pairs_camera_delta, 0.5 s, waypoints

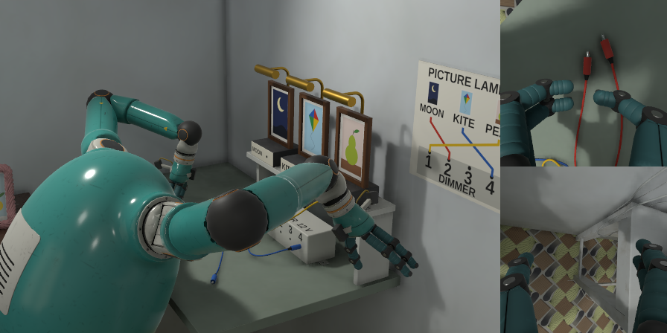R 263 197 1291, 57 78 26, 52 -9 -85, 126, tips 0 -75 146, 12 74 147, -12 74 147. L -225 120 1908, -22 92 33, 23 -28 93, 22, tips 0 20 129, 12 -19 130, -12 -19 130. Base. Camera 822, 0 -94 -34

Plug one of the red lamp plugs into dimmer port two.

R: position x=+0 y=+0 z=+0 thumb thumb_x=+0 thumb_y=+0 thumb_z=+0 | L: position x=-22 y=+43 z=+21 rotation rx=-0.2 ry=-0.3 rz=-0.6 grip=+1 thumb thumb_x=+0 thumb_y=+0 thumb_z=+0 index index_x=+0 index_y=-1 index_z=+0 middle middle_x=+0 middle_y=-1 middle_z=+0
